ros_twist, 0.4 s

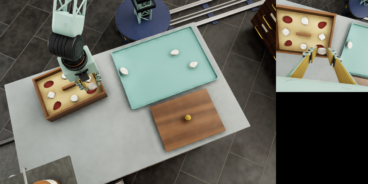R 762 -554 114, 0 2 -100, -8 100 2, 48. Camera 1200 -471 1083, -31 10 -94, 35 94 -2

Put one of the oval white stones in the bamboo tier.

twist: {linear: {x: -0.007, y: -0.025, z: -0.003}, angular: {x: -0.01, y: 0.01, z: 0.02}}
gripper: {position: 0.044}
